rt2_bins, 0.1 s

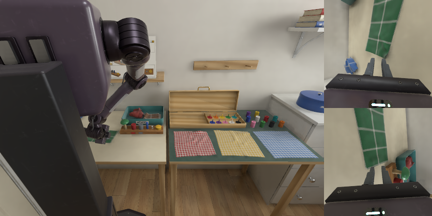R 396 -14 866, 70 -13 -70, 64 -30 70, 20. L 475 231 865, 64 -31 -70, -70 13 -70, 20. Base. Camera -431 -201 1482, 86 -19 -48, -22 -97 -2

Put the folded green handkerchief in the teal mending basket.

0 128 128 128 128 128 128 209 128 128 128 128 128 128 209 128 128 128
